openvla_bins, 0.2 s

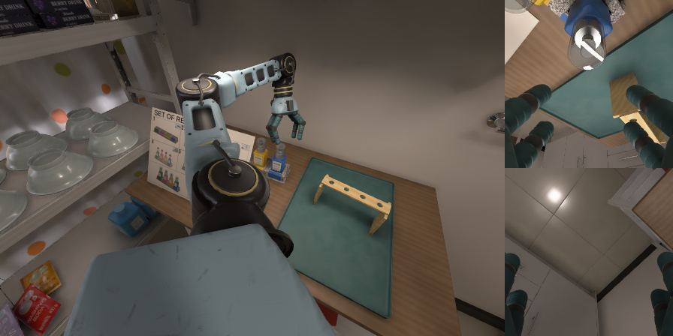R 513 292 60, 0 71 70, -22 -69 69, 112, tips 19 -66 131, 19 66 131, -19 66 131, -19 -66 131. L 118 -106 669, 13 93 35, 94 -23 25, 62, tips 19 39 131, 19 -39 131, -19 -40 131, -19 40 131. Base. Head 77 45. Camera 604, 0 -71 -70

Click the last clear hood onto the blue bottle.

128 128 128 128 128 128 255 128 128 128 128 128 128 128 128 128 128 128 128 140 139 99 155 122 135 141 128 128 128 128 128 128 128 128 128 128 127 128 128 128 128 128 128
